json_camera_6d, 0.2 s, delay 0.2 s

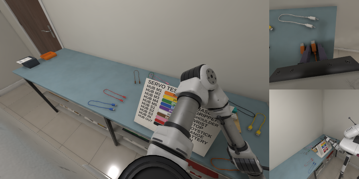R 573 390 497, 70 54 47, -9 72 -69, 25. Base. Camera 644, 0 -71 -71
{"arm": {"position": [0.573, 0.390, 0.497], "rotation": [0.706, -0.441, -0.555, -0.094, 0.718, -0.690], "gripper": 0.025}, "base": [0.000, 0.000, 0.000]}

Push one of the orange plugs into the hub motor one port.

{"arm": {"position": [0.573, 0.389, 0.496], "rotation": [0.705, -0.442, -0.555, -0.093, 0.718, -0.690], "gripper": 0.000}, "base": [0.000, 0.000, 0.000]}
